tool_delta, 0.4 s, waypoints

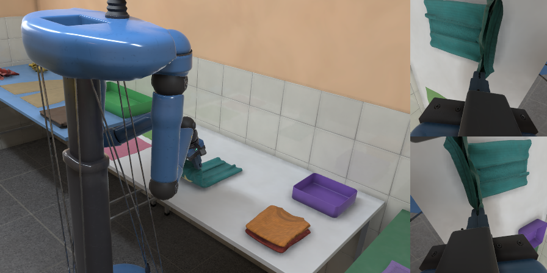R 10 820 1545, 25 93 26, 67 -36 65, 4. L -93 820 1653, 25 93 27, -67 36 -64, 2. Base. Camera 953, 2 40 91, 100 -5 0

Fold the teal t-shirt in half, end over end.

R500543501500500500496 L500457502501500500498 B500500500
